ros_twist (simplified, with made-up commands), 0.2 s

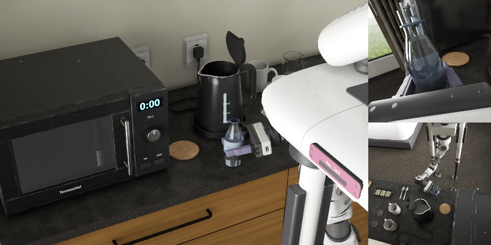R 669 15 66, 30 94 -17, 95 -30 1, 54. Camera -621 772 1096, 76 -36 -53, -44 -90 -1

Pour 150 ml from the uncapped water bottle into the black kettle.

twist: {linear: {x: 0.000, y: 0.000, z: 0.000}, angular: {x: 0.00, y: 0.00, z: 0.00}}
gripper: {position: 0.048}
